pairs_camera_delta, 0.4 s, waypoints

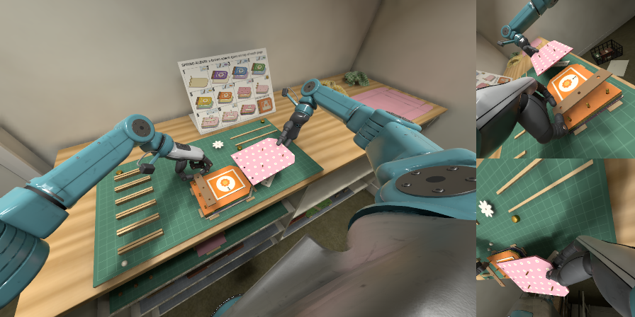R 143 -50 591, -61 63 -48, 7 65 76, 0, tips 16 39 124, 21 52 126, 4 53 124. L -130 57 543, 6 76 65, -87 35 -34, 10, tips 18 -29 107, 18 -63 108, 6 -45 63. Base. Head -37 47. Camera 495, 0 -68 -73

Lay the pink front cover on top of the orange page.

R: position x=+0 y=+0 z=+0 rotation rx=-0.1 ry=+0.0 rz=+0.0 thumb thumb_x=+6 thumb_y=+34 thumb_z=-18 index index_x=-2 index_y=-25 index_z=-14 middle middle_x=+1 middle_y=-9 middle_z=-5 | L: position x=-14 y=+10 z=+1 rotation rx=+3.5 ry=-0.6 rz=+1.6 grip=-10 thumb thumb_x=+0 thumb_y=-9 thumb_z=-4 index index_x=+1 index_y=+9 index_z=-4 middle middle_x=+0 middle_y=+0 middle_z=+0 | base forward=+0 left=+0 turn_left=+0.0
